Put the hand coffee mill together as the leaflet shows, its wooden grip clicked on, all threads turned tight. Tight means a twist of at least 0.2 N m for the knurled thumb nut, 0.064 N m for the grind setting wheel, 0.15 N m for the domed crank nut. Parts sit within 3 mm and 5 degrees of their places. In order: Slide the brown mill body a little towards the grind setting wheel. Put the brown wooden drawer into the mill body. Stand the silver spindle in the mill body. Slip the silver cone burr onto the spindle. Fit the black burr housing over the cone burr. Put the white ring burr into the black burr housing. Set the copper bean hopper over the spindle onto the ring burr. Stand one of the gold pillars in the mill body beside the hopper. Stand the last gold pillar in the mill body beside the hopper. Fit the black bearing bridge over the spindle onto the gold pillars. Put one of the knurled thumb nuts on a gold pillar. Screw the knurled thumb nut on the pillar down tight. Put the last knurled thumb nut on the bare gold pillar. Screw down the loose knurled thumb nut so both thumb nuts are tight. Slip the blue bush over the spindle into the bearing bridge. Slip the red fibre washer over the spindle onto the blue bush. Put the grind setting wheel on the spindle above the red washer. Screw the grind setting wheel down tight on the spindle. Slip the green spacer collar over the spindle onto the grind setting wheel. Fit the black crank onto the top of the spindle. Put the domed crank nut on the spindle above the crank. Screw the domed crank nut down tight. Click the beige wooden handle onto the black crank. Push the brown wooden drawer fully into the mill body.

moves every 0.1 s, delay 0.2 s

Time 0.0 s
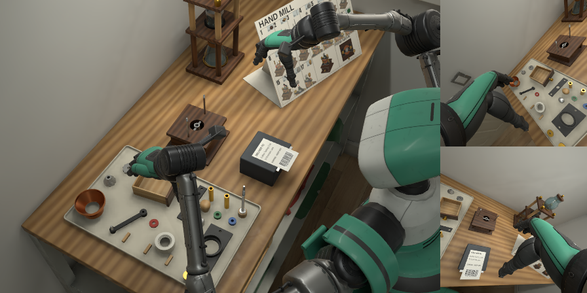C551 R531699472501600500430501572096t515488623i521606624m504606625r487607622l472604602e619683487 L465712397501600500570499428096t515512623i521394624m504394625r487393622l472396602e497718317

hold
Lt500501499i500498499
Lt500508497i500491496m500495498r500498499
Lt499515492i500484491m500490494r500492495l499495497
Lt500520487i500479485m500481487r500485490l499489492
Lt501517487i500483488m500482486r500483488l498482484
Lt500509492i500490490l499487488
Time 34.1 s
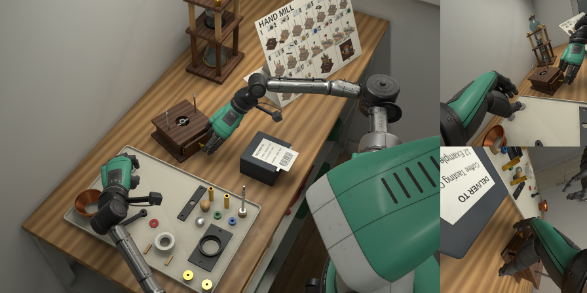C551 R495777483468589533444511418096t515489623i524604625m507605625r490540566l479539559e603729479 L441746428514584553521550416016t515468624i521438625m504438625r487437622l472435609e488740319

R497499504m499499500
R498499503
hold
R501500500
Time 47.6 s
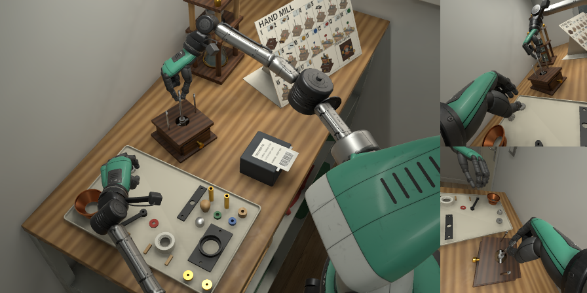C551 R467743493503597476405496469000t515535624i516553626m506545563r490543556l478542550e555719473 L441746428514584553521550416016t515468624i521438625m504438625r487437622l472435609e488740319

R500503499
R500499500
R500499500
hold
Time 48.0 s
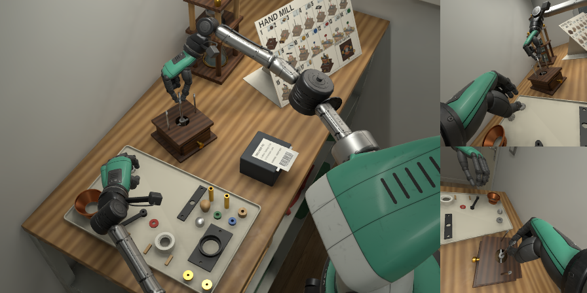C551 R467744493503597476405496470000t515536624i516553626m506545563r490543556l478542550e555719473 L441746428514584553521550416016t515468624i521438625m504438625r487437622l472435609e488740319

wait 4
Rt501504499i501496499
Rt500499500i500501500
hold
Rt500498500i500501500
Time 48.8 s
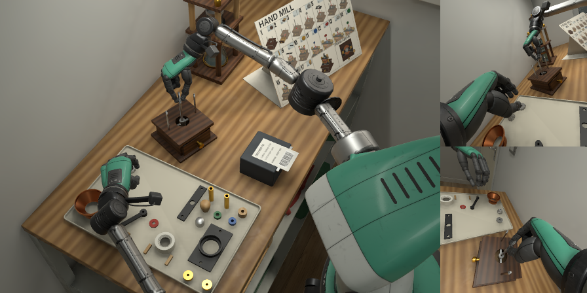C551 R467744493503597476405496469000t515534624i516554626m506545563r490543556l478542550e555719473 L441746428514584553521550416016t515468624i521438625m504438625r487437622l472435609e488740319

Rt500498500i499502500
Rt500497500i499504500
Rt500497500
Rt500499500i499505500m500500502r500499502l500499501
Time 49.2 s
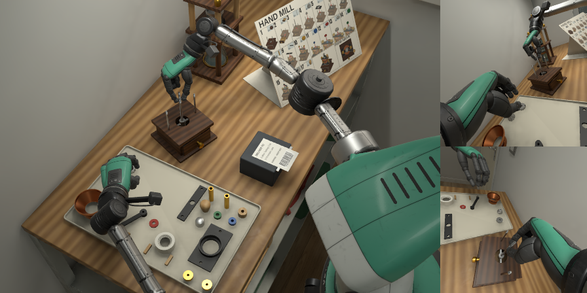C551 R467744493503597476405496469003t515532624i516556626m506545563r490543556l478542550e555719473 L441746428514584553521550416016t515468624i521438625m504438625r487437622l472435609e488740319

Rt500501500m500499507r500498506l501498505
Ri500503500m500499505r500498504l500498504
Rm500497505r500498506l501499506
Rm500498504r500499505
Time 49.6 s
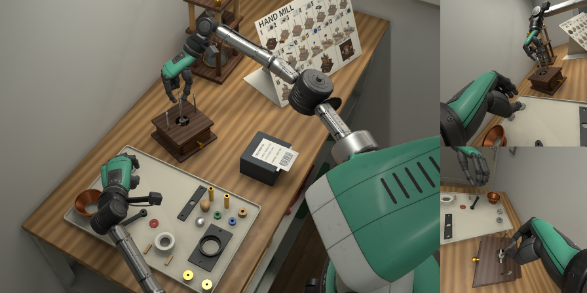C551 R467744493503597476405496469006t515532624i515561626m506544568r490541560l478540554e555719473 L441746428514584553521550416016t515468624i521438625m504438625r487437622l472435609e488740319

Rl501499504
Rm500500502r500500502l500500502
Rm500501502r500500501
R501494500r500500501l500500501 L502502492
R501486500 L504505480
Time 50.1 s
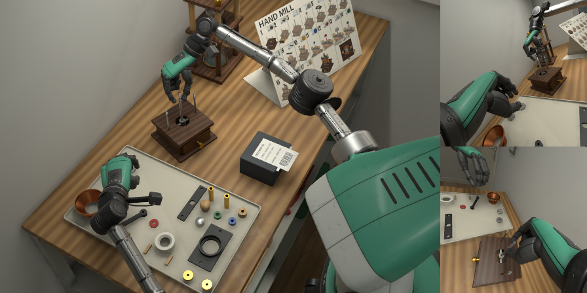C551 R467744493503597476405496469005t515532624i516562626m507542572r490540565l478539559e555719473 L441746428514584553521550416016t515468624i521438625m504438625r487437622l472435609e488740319

R500484499m500501501 L506509464
L508513452
L510515446
L511516445e508518444
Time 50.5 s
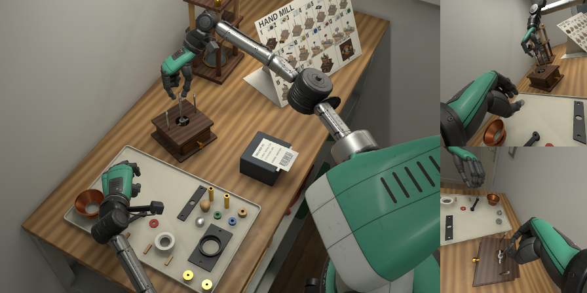C551 R467739493503597476405496469005t515532624i516562626m507543574r490540566l478539560e554717472 L443749418513584553521550416016t515468624i521438625m504438625r487437622l472435609e487746305

L510514451
L508511459
L505507474
L502503489
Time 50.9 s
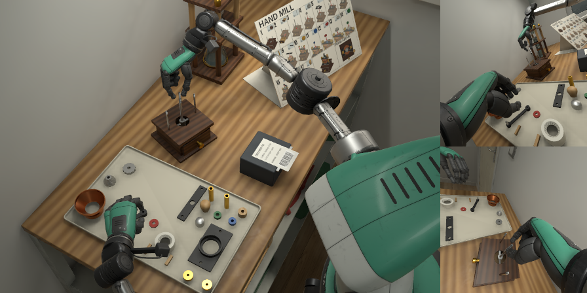C551 R467739493503597476405496469005t515532624i516562626m507543574r490540566l478539560e554717472 L447755397513584553521550416016t515468624i521438625m504438625r487437622l472435609e491753285

hold
hold
hold
Rt500498501i499503501
